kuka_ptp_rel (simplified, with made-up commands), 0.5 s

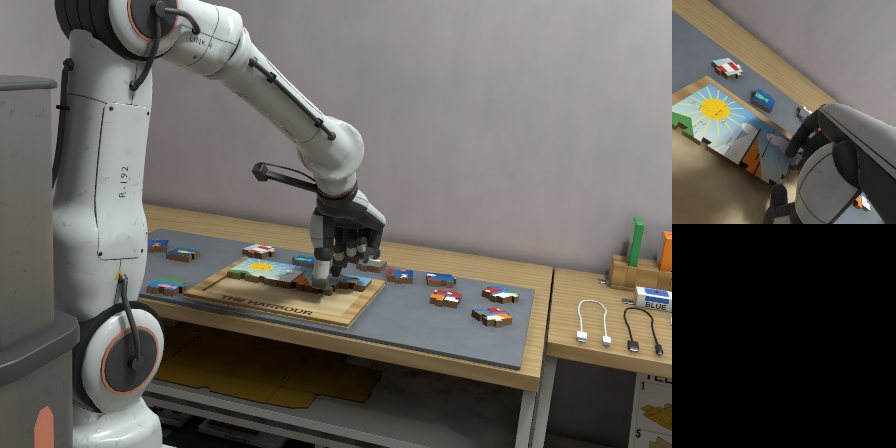R joints 19 -1 121 20 30 -47, 586 -109 29, 3 1 -100, 100 -1 3, 27, tips 23 33 155, 24 101 156, 9 61 103, -14 57 90, -31 56 82. Torso joints 310. Base. Camera -592 -445 434, 93 27 -24, 29 -95 8

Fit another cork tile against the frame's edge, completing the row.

PTP_REL {A1 -2.43, A2 5.72, A3 -8.66, A4 4.75, A5 10.85, A6 -19.75}
GRIP(27.4)
SET_thumb({thumb_x 0.1, thumb_y -0.1, thumb_z -1.0})
SET_ring({ring_x 0.0, ring_y 0.2, ring_z 2.2})
SET_little({little_x -0.4, little_y -0.4, little_z 1.3})
